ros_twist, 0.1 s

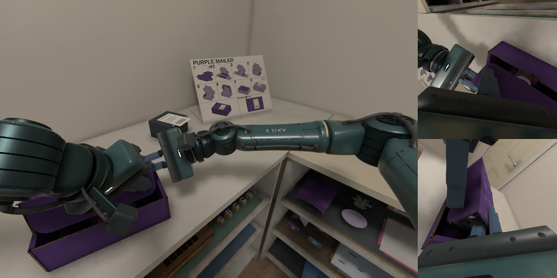R 462 47 127, 7 96 -26, 55 18 82, 9. L 400 26 133, 53 -39 -76, -12 85 -52, 0. Base. Camera 116 -25 393, 82 -23 -52, -27 -96 0

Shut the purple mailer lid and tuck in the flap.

right_twist: {linear: {x: -0.016, y: -0.001, z: -0.039}, angular: {x: 0.07, y: -0.36, z: -0.03}}
right_gripper: {position: 0.005}
left_twist: {linear: {x: 0.023, y: 0.005, z: -0.034}, angular: {x: 0.06, y: -0.16, z: 0.06}}
left_gripper: {position: 0.000}
cmd_vel: {linear: {x: 0.000, y: 0.000}, angular: {z: 0.00}}
